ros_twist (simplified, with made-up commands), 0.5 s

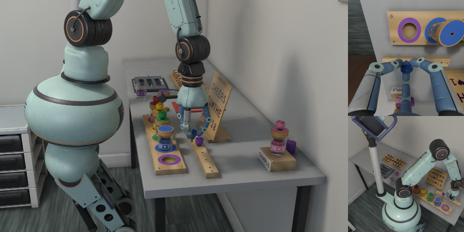R 273 -293 110, 1 -1 -100, 51 86 0, 21, tips 0 -16 146, 15 9 146, -18 11 146. Base. Camera 37 -1360 594, 16 92 -37, 99 -17 1

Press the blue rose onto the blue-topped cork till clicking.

twist: {linear: {x: -0.113, y: 0.156, z: 0.061}, angular: {x: 0.00, y: 0.01, z: 0.00}}
gripper: {position: 0.005}
thumb: {thumb_x: 0.000, thumb_y: 0.007, thumb_z: -0.006}
index: {index_x: -0.008, index_y: -0.003, index_z: -0.007}
middle: {middle_x: 0.007, middle_y: -0.004, middle_z: -0.009}
cmd_vel: {linear: {x: 0.000, y: 0.000}, angular: {z: 0.000}}
